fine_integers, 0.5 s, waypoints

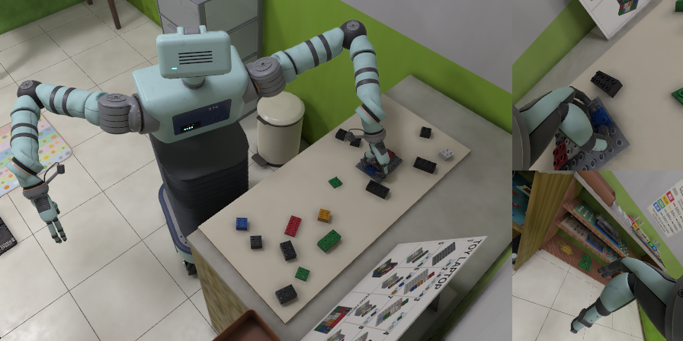R 264 -498 823, 0 0 -100, 100 0 0, 81, tips 13 -10 103, 18 89 104, 3 90 105. L 472 440 840, -10 -14 -99, -92 -36 15, 16, tips 14 -19 91, 14 -59 91, 5 -36 57. Base. Camera 1049 -216 1892, -55 24 -80, 41 91 0
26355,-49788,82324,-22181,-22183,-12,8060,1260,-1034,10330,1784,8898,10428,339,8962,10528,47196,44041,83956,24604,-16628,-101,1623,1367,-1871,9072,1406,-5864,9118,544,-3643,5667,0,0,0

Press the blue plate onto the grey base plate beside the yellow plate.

26352,-49803,82314,-22172,-22176,-15,8060,1258,-1031,10331,1785,8896,10429,337,8961,10529,47163,44024,83763,24604,-16628,-104,1599,1319,-1833,9064,1409,-5880,9089,542,-3644,5657,6,-17,0
